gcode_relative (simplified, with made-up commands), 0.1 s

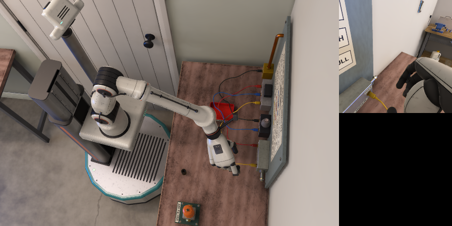R 721 -68 147, 40 14 -91, 34 -94 1, 31, tips 22 30 158, 23 103 160, 9 62 105, -14 57 94, -30 55 84. Base. Camera 727 -517 1739, -21 34 -92, 95 29 -11

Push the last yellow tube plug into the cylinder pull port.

G91 G1 X-12.5 Y-1.7 Z6.2 A-0.2 B0.4 C2.8 S32.1
